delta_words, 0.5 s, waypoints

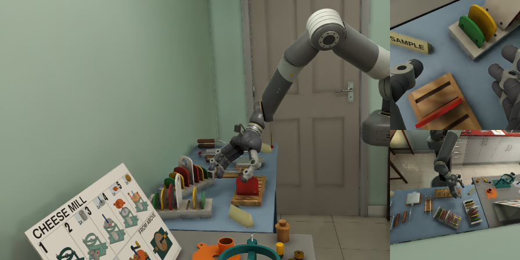R 98 440 1299, -53 70 -48, -69 -2 72, 97, tips 0 -59 176, 30 73 178, 0 61 178, -30 73 178. Base. Camera 1395, -2 20 98, 100 8 0

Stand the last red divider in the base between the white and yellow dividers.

R right 57 up 7 away 31 ccw 29 open 1t500500500i500500500m500500500r500500500 B500500500
